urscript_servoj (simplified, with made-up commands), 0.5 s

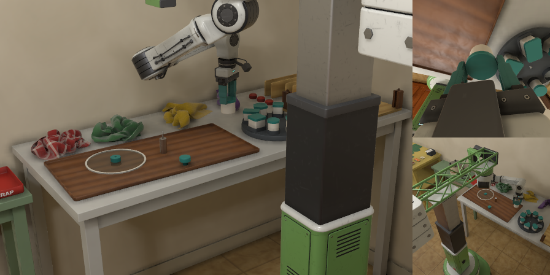R joints -34 60 93 113 -61 -99 -108, 656 -179 159, 0 1 -100, 50 -86 -1, 59. Torso joints 577. Base. Camera -1069 923 810, 80 -47 -37, -51 -86 -3
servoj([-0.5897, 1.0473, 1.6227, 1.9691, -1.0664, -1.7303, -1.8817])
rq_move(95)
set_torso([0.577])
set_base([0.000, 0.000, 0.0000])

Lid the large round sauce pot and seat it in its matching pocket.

servoj([-0.1698, 1.0510, 1.4848, 1.7262, -1.0646, -1.7214, -2.0212])
rq_move(124)
set_torso([0.576])
set_base([0.000, 0.000, -0.0001])
